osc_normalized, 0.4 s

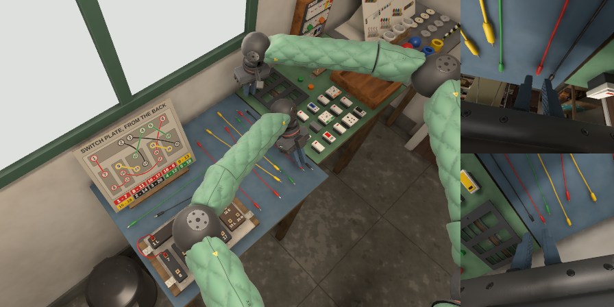R 928 -333 165, 5 -1 -100, 28 96 0, 17. L 644 -334 36, -58 -1 -81, 2 -100 0, 17. Base. Camera 394 245 1028, 38 -35 -86, -66 -75 2

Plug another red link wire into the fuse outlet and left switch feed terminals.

[-0.002, -0.001, 0.001, 0.000, 0.000, 0.000, 0.69, 0.000, 0.002, -0.108, 0.006, 0.190, -0.011, 0.69, 0.000, 0.000, 0.000]
